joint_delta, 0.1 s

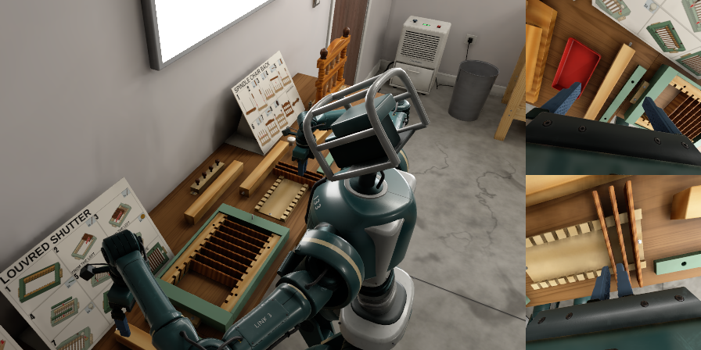R joints 110 90 -118 124 -94 84 -146, 329 -389 67, 0 0 -100, -1 -100 0, 13. L joints 112 77 -101 103 -83 99 -139, 410 413 186, 1 0 -100, 26 -97 0, 110. Torso joints 378. Base. Camera -104 829 1075, 34 -70 -63, -89 -46 3

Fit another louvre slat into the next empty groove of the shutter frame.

R495497497498495493502500 B500500500
